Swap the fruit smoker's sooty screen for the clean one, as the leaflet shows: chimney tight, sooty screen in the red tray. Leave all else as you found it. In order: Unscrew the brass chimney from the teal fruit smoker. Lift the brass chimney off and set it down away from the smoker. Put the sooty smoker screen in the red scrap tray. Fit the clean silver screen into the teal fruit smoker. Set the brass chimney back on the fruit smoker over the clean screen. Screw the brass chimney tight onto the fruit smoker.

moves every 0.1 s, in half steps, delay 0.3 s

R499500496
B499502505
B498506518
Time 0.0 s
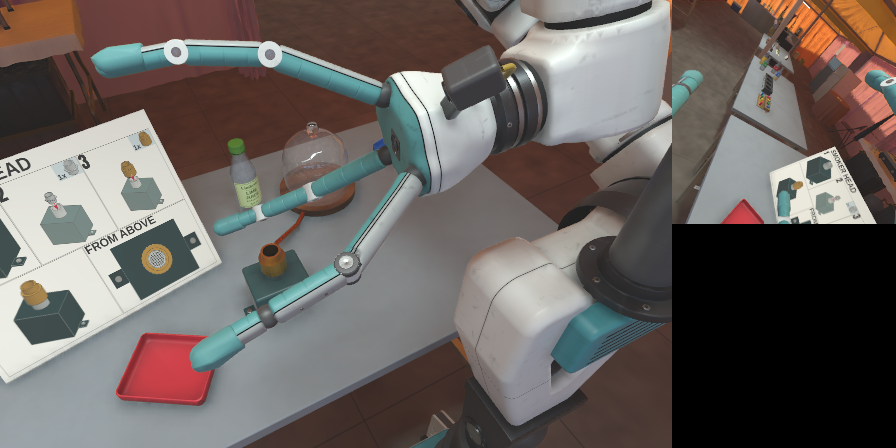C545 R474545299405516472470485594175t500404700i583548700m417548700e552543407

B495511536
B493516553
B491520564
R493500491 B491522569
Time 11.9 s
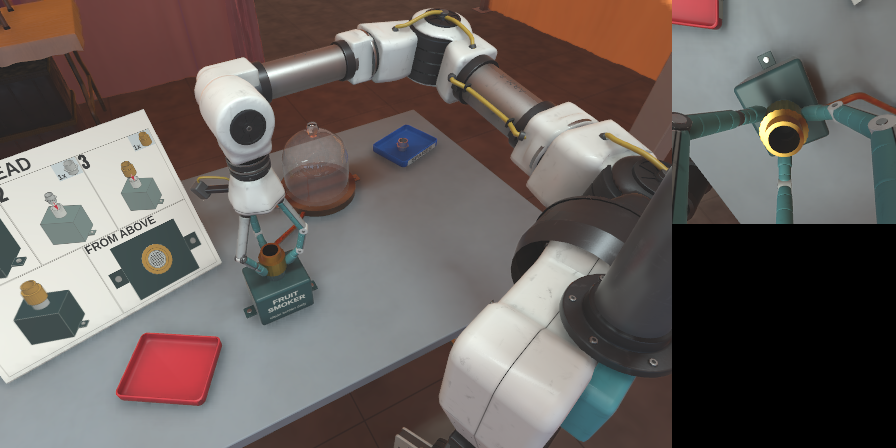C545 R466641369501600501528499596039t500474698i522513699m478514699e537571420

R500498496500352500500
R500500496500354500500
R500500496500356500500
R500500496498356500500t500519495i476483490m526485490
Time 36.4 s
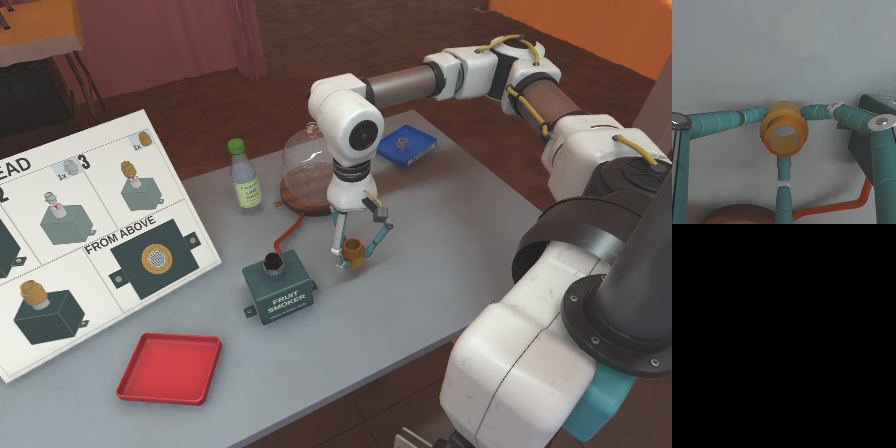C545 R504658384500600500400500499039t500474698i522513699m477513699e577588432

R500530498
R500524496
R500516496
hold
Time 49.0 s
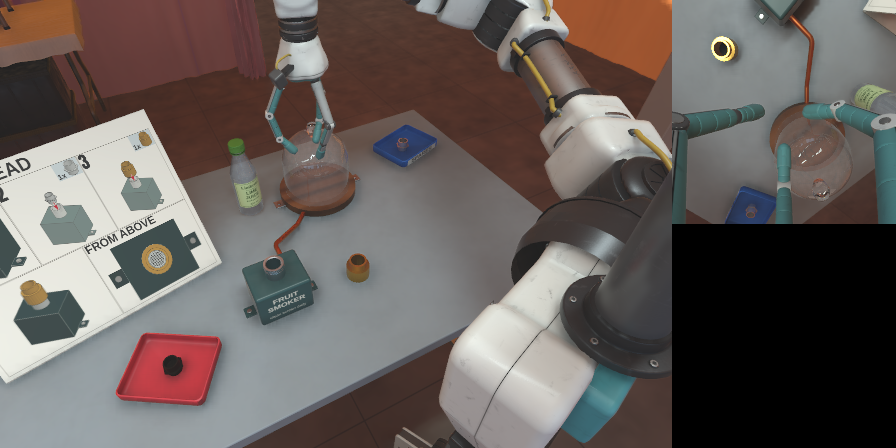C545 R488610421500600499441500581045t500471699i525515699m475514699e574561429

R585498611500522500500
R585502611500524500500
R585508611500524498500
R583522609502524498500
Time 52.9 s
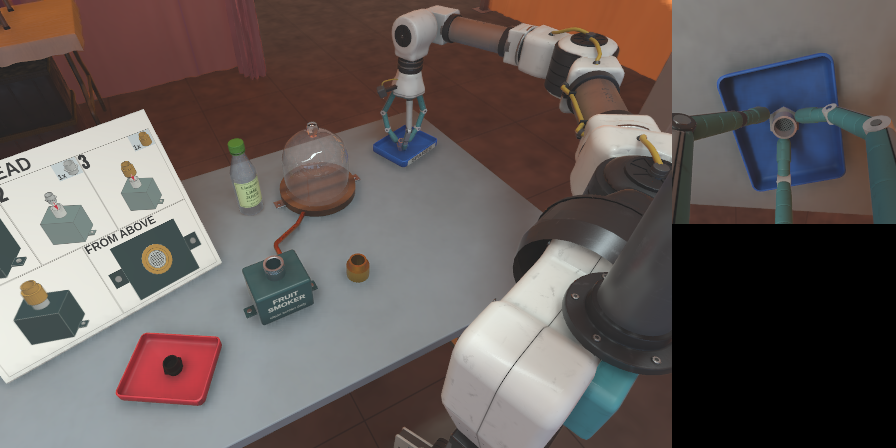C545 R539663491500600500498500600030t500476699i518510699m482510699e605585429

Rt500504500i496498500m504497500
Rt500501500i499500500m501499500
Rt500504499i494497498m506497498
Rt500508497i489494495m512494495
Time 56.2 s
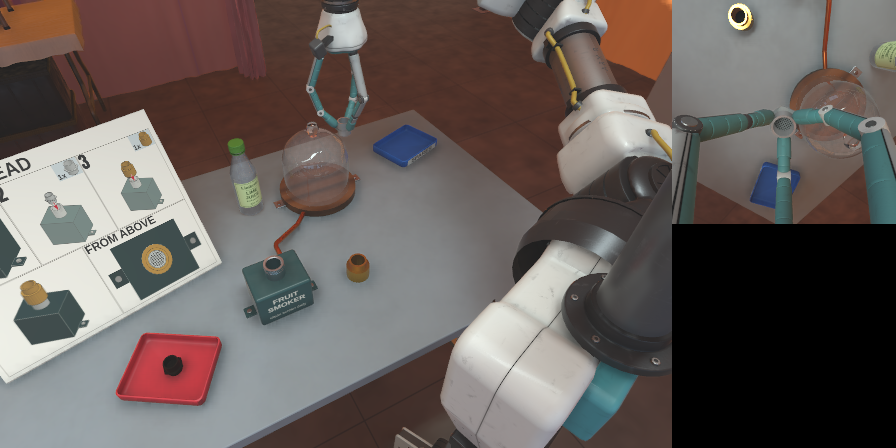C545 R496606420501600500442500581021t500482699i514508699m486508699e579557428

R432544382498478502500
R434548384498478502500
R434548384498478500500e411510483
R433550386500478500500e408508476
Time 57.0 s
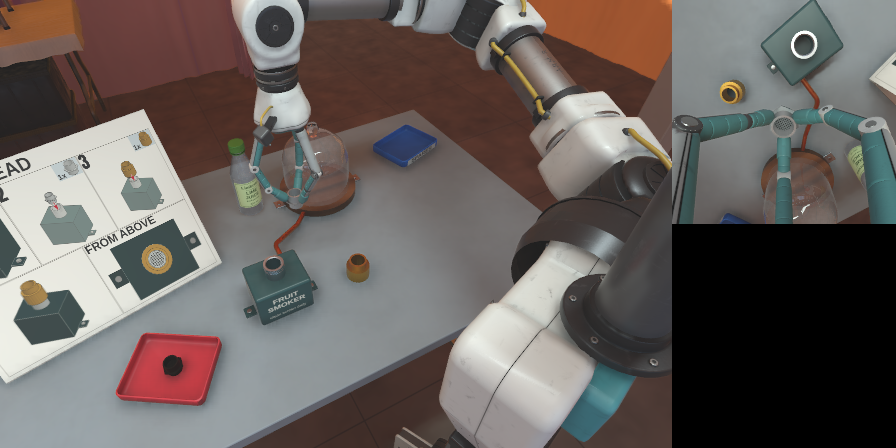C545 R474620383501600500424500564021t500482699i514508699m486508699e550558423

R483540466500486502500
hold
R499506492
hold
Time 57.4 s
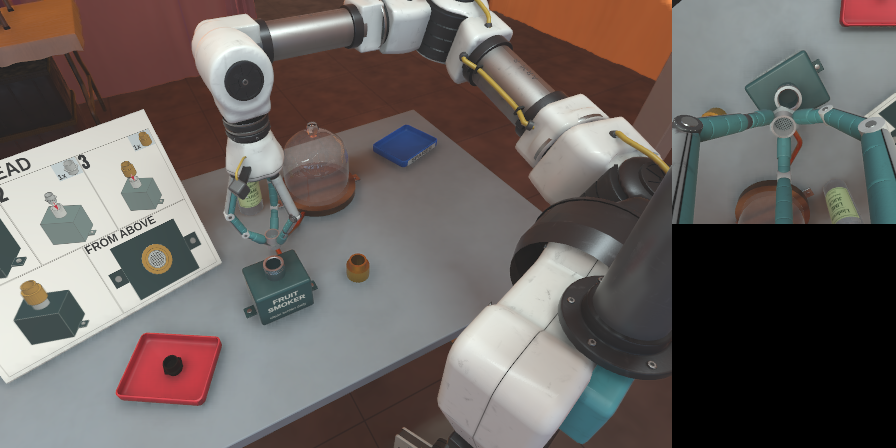C545 R467629370501600500416501555021t500482699i514508699m486508699e539562419

hold
hold
R500498498
hold
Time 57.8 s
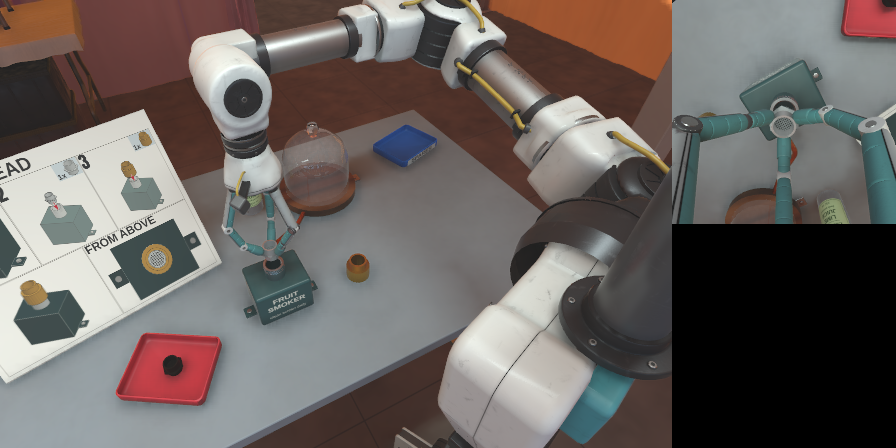C545 R466631369500600500415500553021t500482699i514508699m486508699e539562419

R500500500
hold
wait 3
R500514496
R500530498
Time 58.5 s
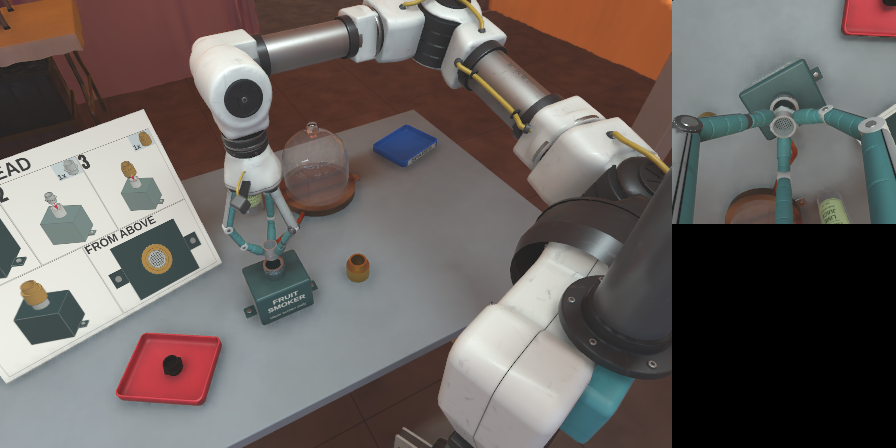C545 R466631370500600500415500553021t500482699i514508699m486508699e539562419

R500538498
R500536498
R498528496
R500524496
R500516496m511494496
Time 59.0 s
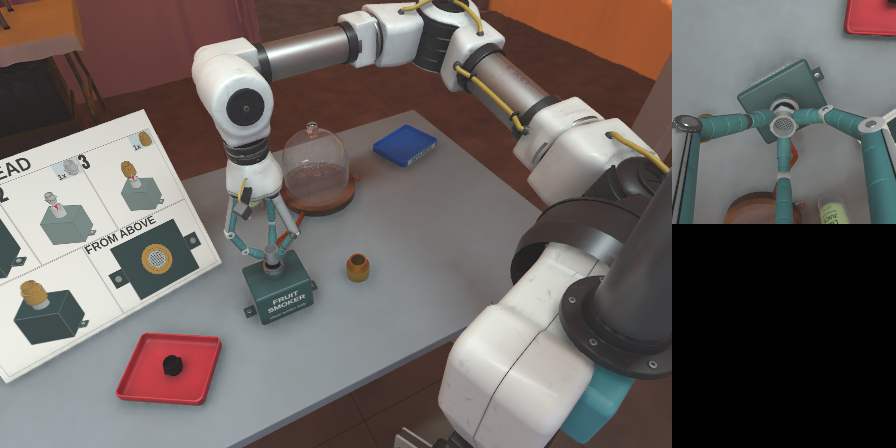C545 R466636370500600500415500553021t500482699i514508699m486508699e539565420

R500508498
hold
hold
Rt500503499i495498498m505497498
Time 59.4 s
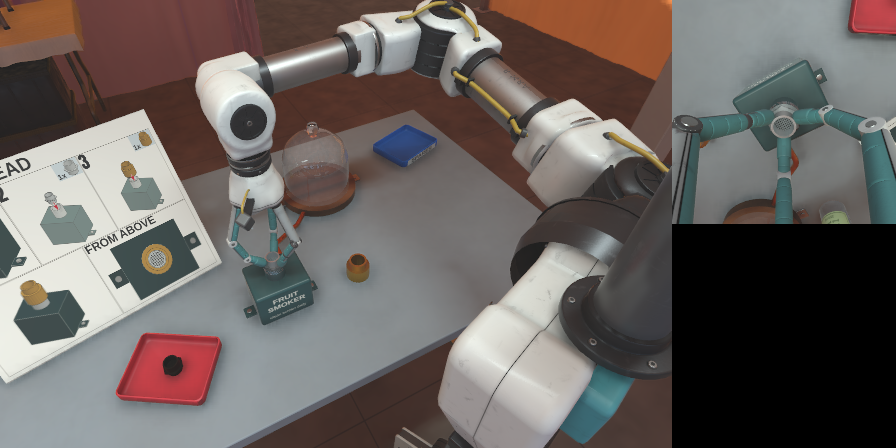C545 R466640370500600500415500553021t500483699i514508699m486508699e539567420

Rt500501500i500500501m500500501
Rt500499500i501501500m499501500
Rt500498500i501501500m498501500
Rt500497500i502501500
Rt500497500i502501500m498501500
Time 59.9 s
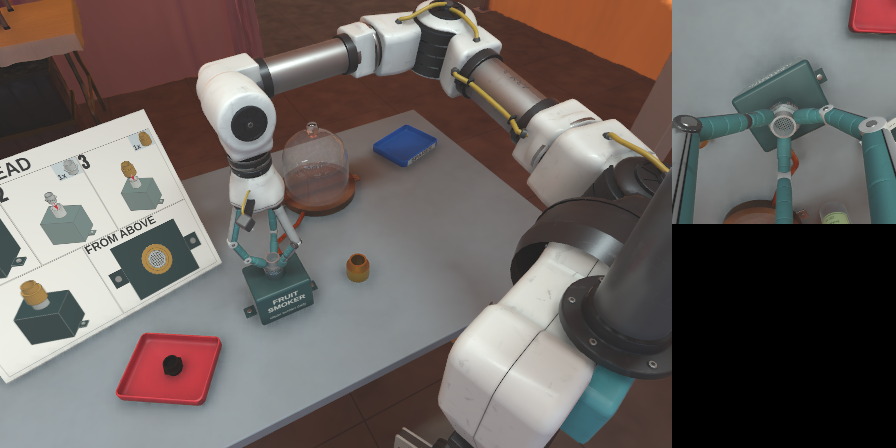C545 R466640370500600500415500553022t500482699i516509699m486509700e539567420

Rt500492500i507504500m491505500
Ri507505500
Ri506504500
hold
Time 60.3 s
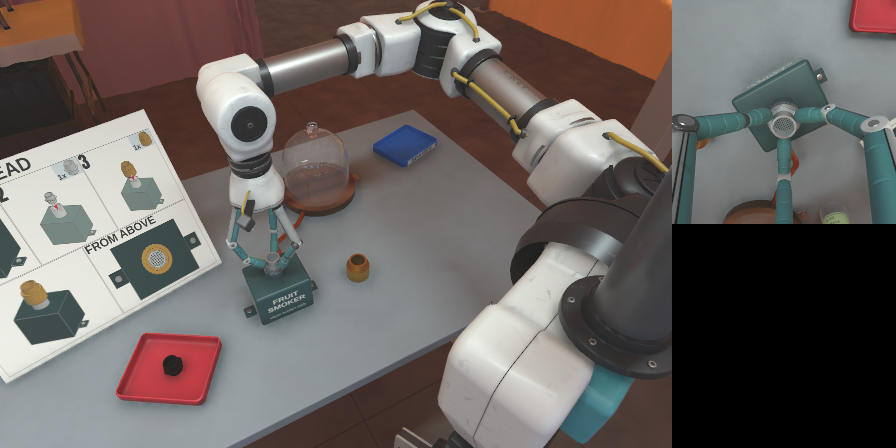C545 R466640370500600500415500553028t500478699i518510699m484510699e539567420

Rt500499500
R500496496
hold
hold
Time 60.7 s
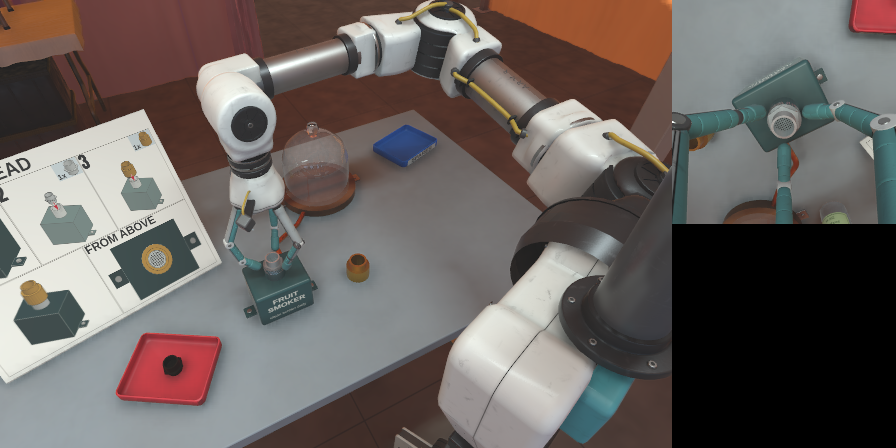C545 R466640370500600500415500553044t500472699i525514699m476514699e539567420

R500482496t500494500i505503500m494503500
R498456496t500489500i510506500m490506500e506478499
R516440504500492500500i509505500m491505500e522466502
R547440515500480500500e552472518
R584464527500468500500
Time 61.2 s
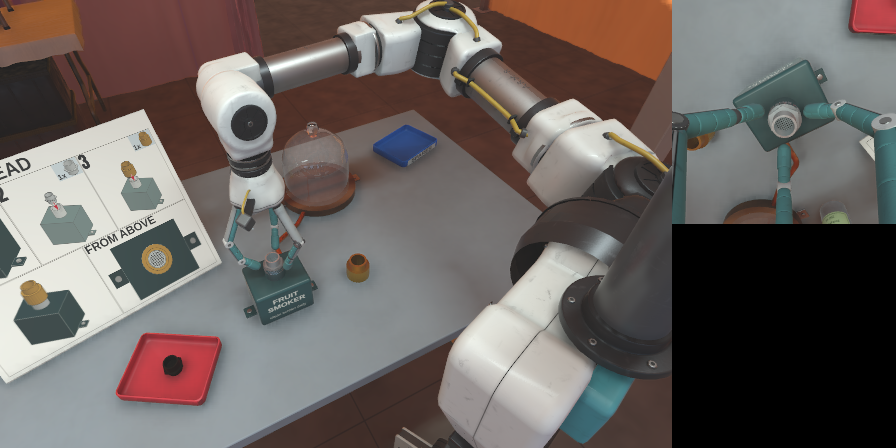C545 R466638370500600500415500553055t500466699i529517699m471517699e539566420

R611494538500460500500
R622526543500458500500
R624548543500458498500
R618564541500458498500
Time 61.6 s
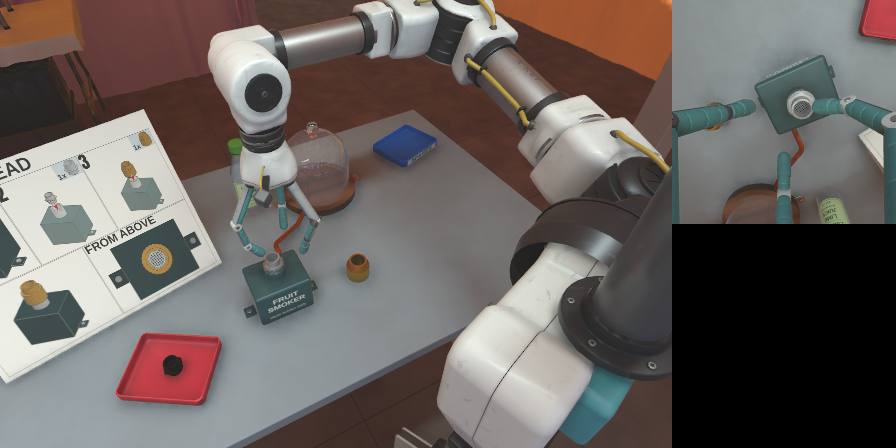C545 R476631373499600500409499541066t500461699i534520699m466520699e549563424

R611574538500458498500e622548527
R591578530500456498500
R566578519500456498500
R537562508500464498500
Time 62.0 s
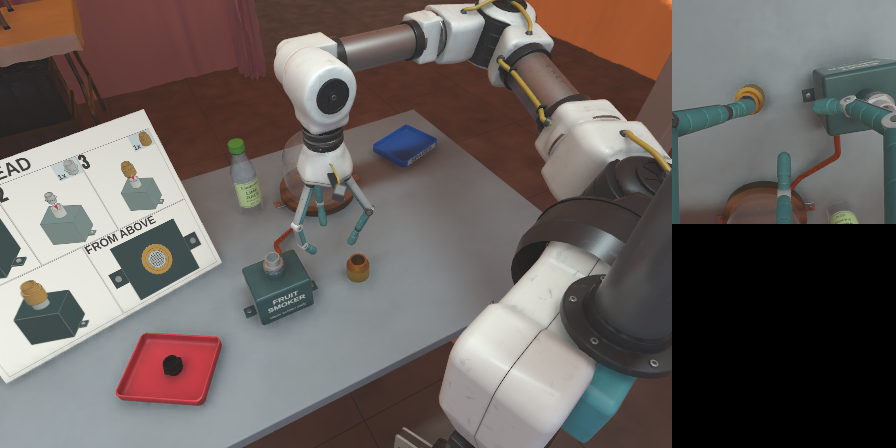C545 R496640381499600500402499518066t500461699i534520699m466520699e569571430

R516538502
R504516498
hold
hold
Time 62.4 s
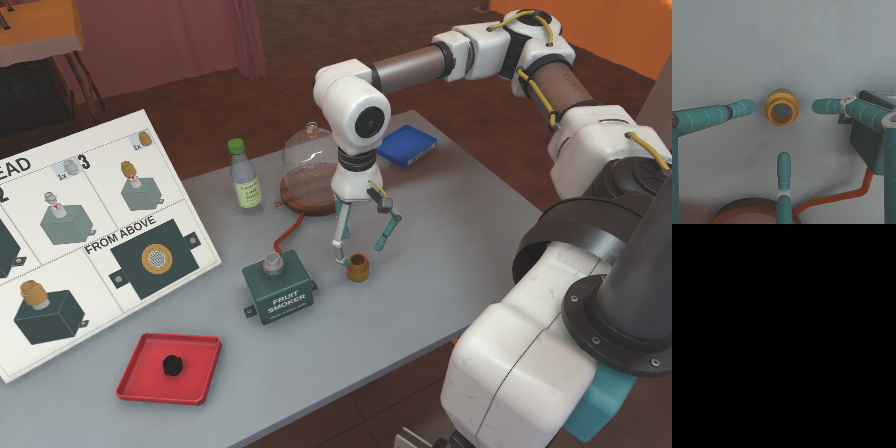C545 R504651384500600500400500497066t500461699i534520699m466520699e578576432

R500498498
R500502498t500502500i498499500m502499500
R500520500t500503500i496497499m504497499
R500542500t500511498i485491497m514491497
R500556500t500500501i499499500m501499500
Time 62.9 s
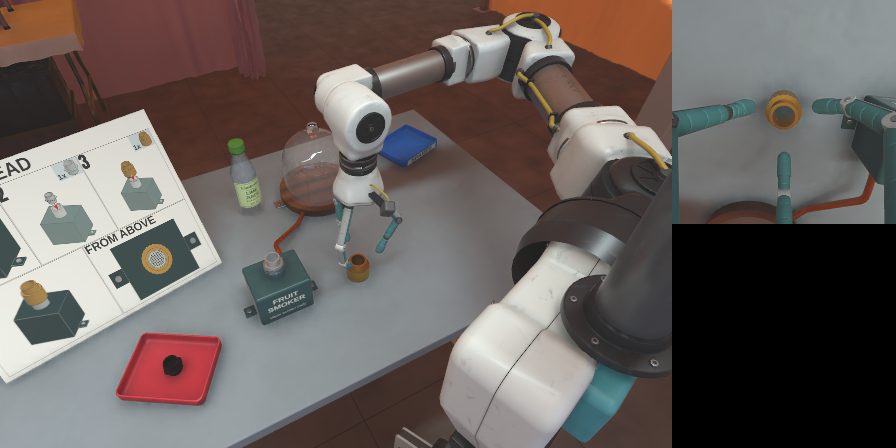C545 R505652384500600500400500496066t500461699i534520699m466520699e578577432

R500560498t500499501
R500558498i507504502
R500552496
R500536498
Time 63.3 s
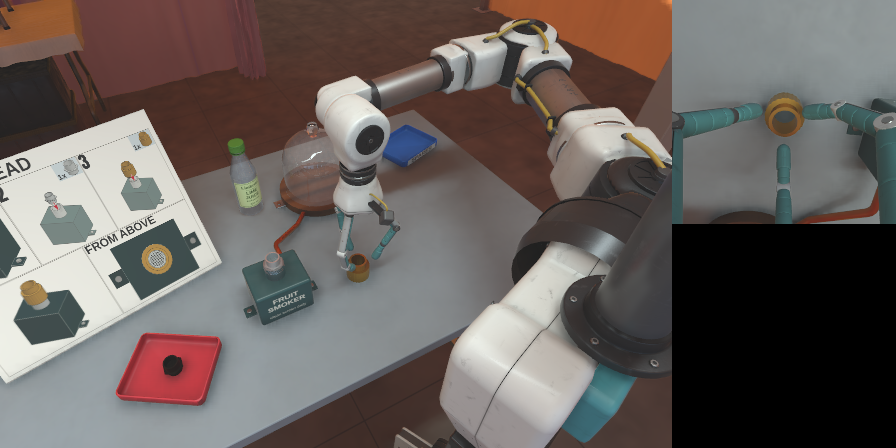C545 R505661384500600500400500497057t500464700i530517699m470517699e578581432

R498518498
hold
Rt500503500i497499500m502499500
Rt500505500i495498500m504498500
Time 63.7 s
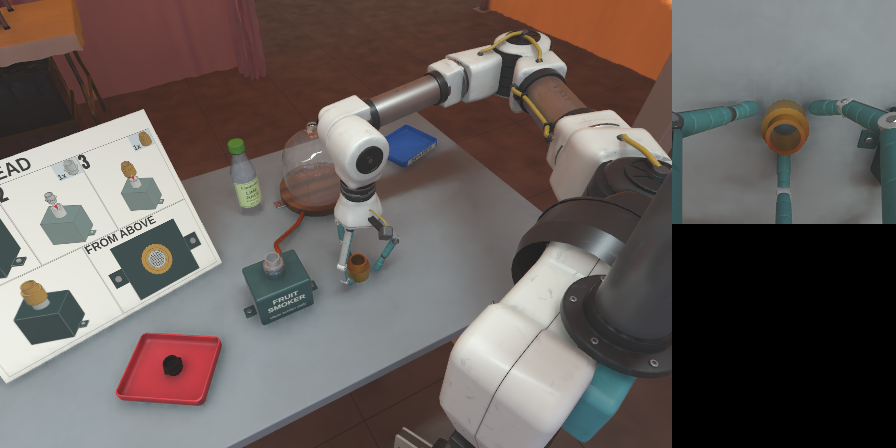C545 R505667384500600500400500497059t500464700i531518700m469518699e578585432

Rt500505500i495498500
Rt500505500i496497500m504498500
Rt500505500i496497500m504498500
Rt500505500i496497500m504498500
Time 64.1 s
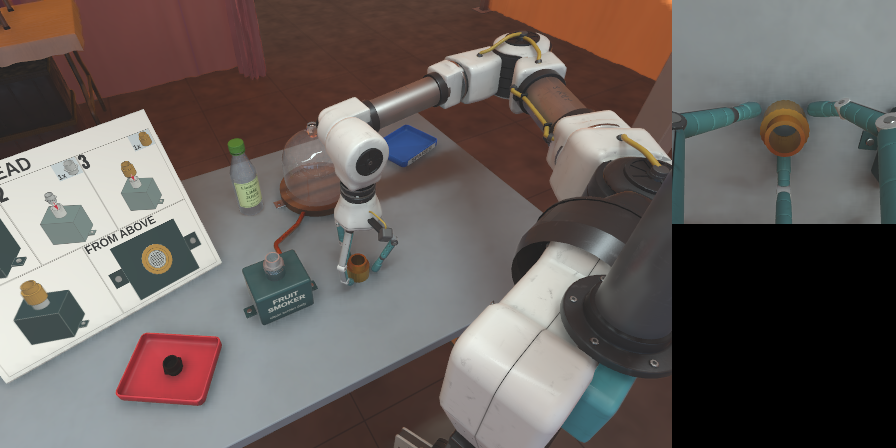C545 R505667384500600500400500497051t500468700i527516700m472516699e578585432

Rt500505500i499500500m504498500
Rt500501499i499499499m500500501
Rt500510497i487492496m511493497
Rt500519494i475485491m523486492
Rt500526492i467480487m532481487
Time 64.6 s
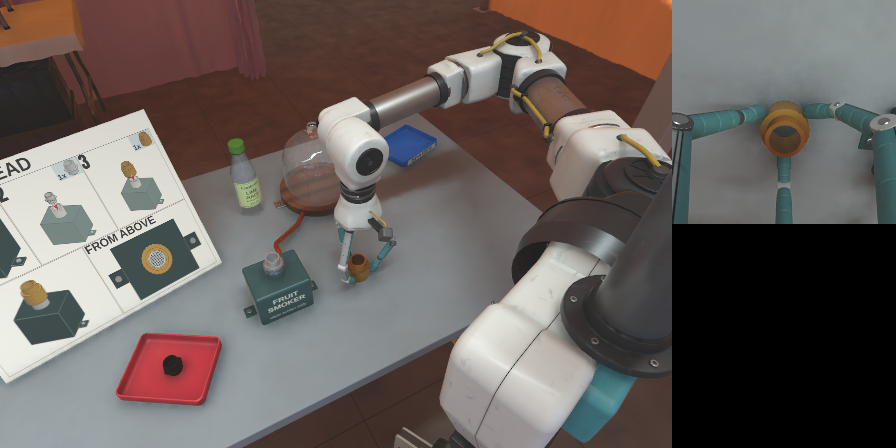C545 R505667384500600500400500497044t500473700i525515700m475515700e578585432

R500498496m531482488
Rt500524492
Rm530483488
hold
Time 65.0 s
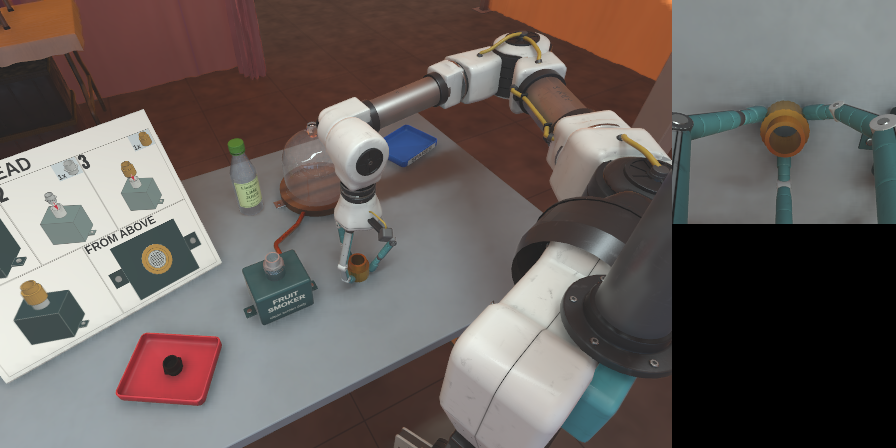C545 R505667384500600500400500497040t500475699i523514699m477513699e578585432

hold
R500474498e506482499
R498446496500498500500
R489412493500494500500
R477392488500490500500
R458382481500486500500
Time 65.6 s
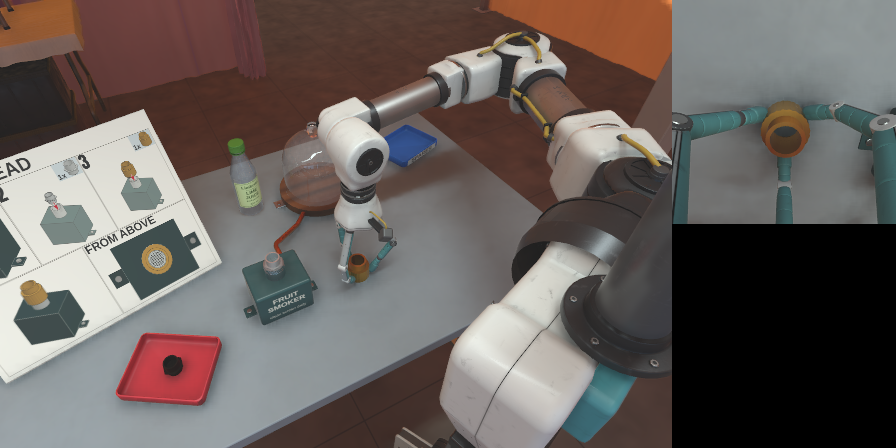C545 R505665384500600500400500497040t500475698i523514699m477514699e578583432

R442382474500486500500
R427384468502486500500e427438484
R419390463502486500500
R406404460500484500500
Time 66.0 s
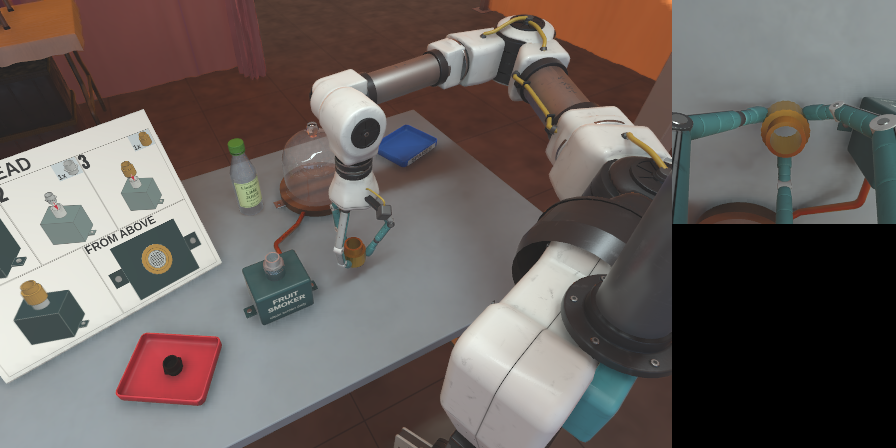C545 R501649383500600500400500491040t500475698i523514699m477514699e573575431

R396424455500484500500
R384452452500484500500
R380476451500486500500
R400506457500486500500e407498462
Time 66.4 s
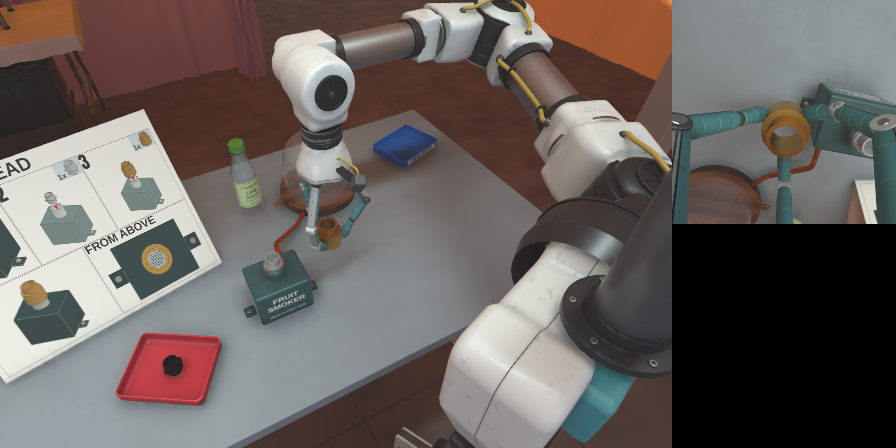C545 R485631377500600500402500482040t500475698i523514699m477514699e557566427

R429524468500486502500
R462526482t500523493m531482487
hold
hold
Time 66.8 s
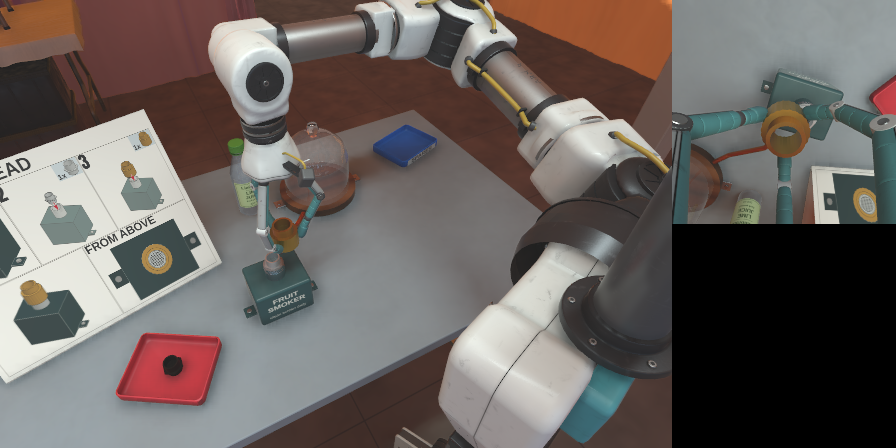C545 R469629371501600500403501475040t500475698i523514699m477514699e540564420

hold
hold
hold
R500514498502494500500
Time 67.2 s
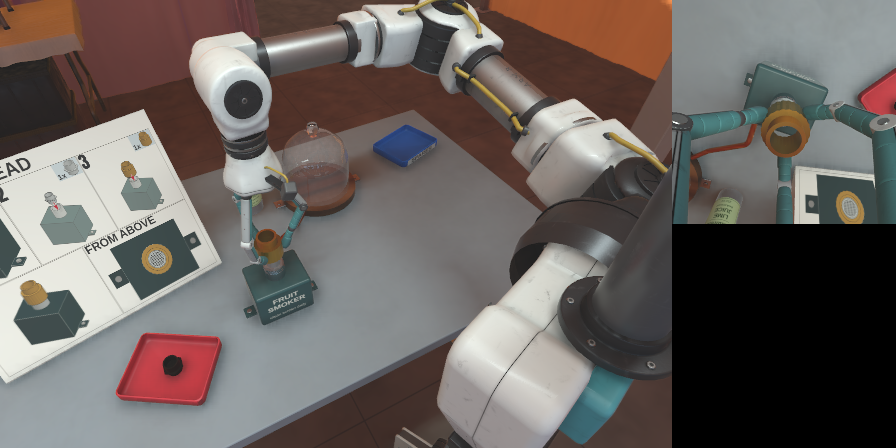C545 R466632369500600500404500472040t500475698i523514699m477514699e539565420

R500528498502488500500
R502538498500488500500
R500534496500492500500
R500528496
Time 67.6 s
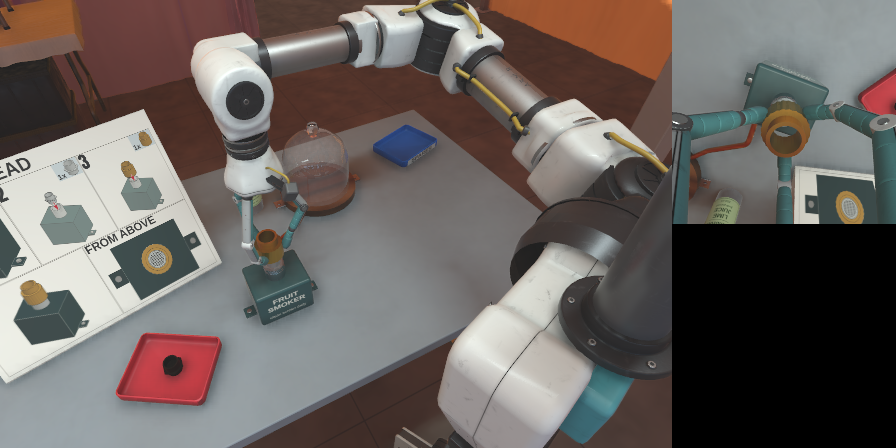C545 R466634370500600500405500469040t500475698i523514699m477514699e539566420

R500524496
hold
R500508498
hold
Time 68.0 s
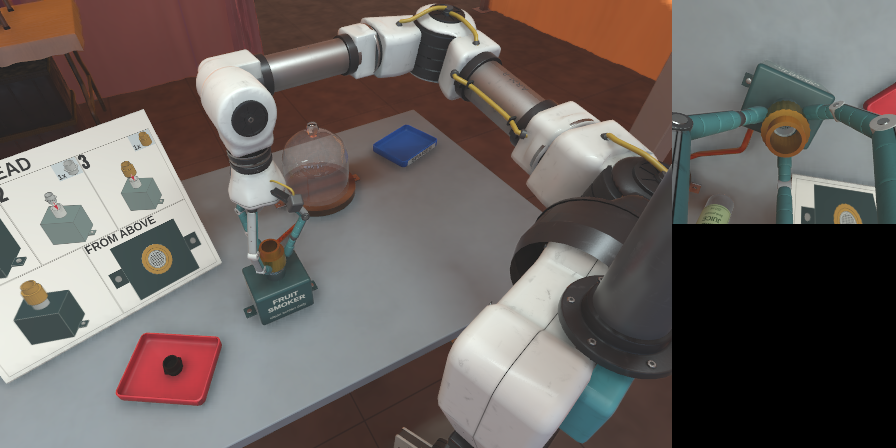C545 R466639370500600500406500466040t500475698i523514699m477514699e539569421

hold
R500502496500518500500
R500502496500542500500
R500502496500574500500
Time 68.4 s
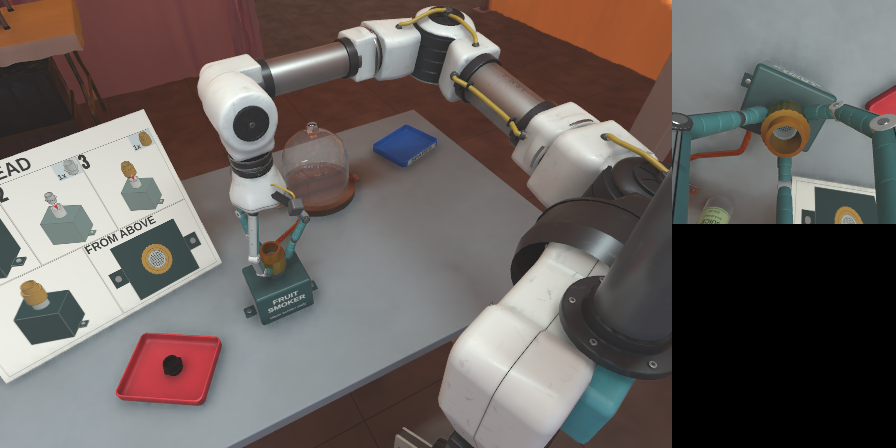C545 R466640370500600500406500466040t500475698i523514699m477514699e539570421

R500502496500600498500t500522494i469481488
R500502496500624498500e502486498
R500502498500638500500
R500502498500646500500
